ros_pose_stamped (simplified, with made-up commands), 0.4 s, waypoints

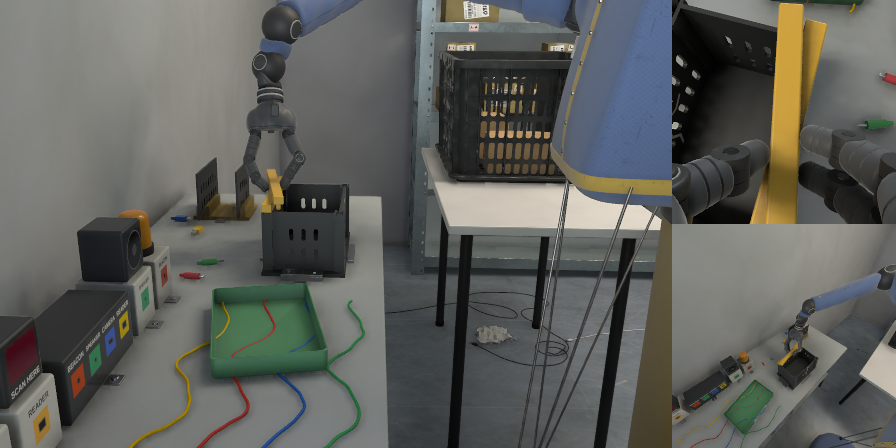R 769 -45 169, -12 39 -91, 95 30 0, 21, tips 0 -22 176, 15 21 178, -15 21 178. Base. Camera 410 1340 516, 15 -94 -30, -99 -16 0
pose: {position: {x: 0.7694, y: -0.0451, z: 0.1689}, orientation: {x: -0.579, y: -0.788, z: -0.123, w: 0.169}}
gripper: {position: 0.0210}
thumb: {thumb_x: 0.0000, thumb_y: -0.0223, thumb_z: 0.1759}
index: {index_x: 0.0152, index_y: 0.0211, index_z: 0.1781}
middle: {middle_x: -0.0152, middle_y: 0.0213, middle_z: 0.1781}
base: {forward: 0.0000, left: 0.0000, turn_left: 0.000}

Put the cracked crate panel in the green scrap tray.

pose: {position: {x: 0.7674, y: -0.0449, z: 0.1967}, orientation: {x: -0.580, y: -0.787, z: -0.123, w: 0.169}}
gripper: {position: 0.0353}
thumb: {thumb_x: 0.0000, thumb_y: -0.0295, thumb_z: 0.1769}
index: {index_x: 0.0152, index_y: 0.0286, index_z: 0.1781}
middle: {middle_x: -0.0152, middle_y: 0.0277, middle_z: 0.1781}
base: {forward: -0.0001, left: 0.0001, turn_left: 0.000}
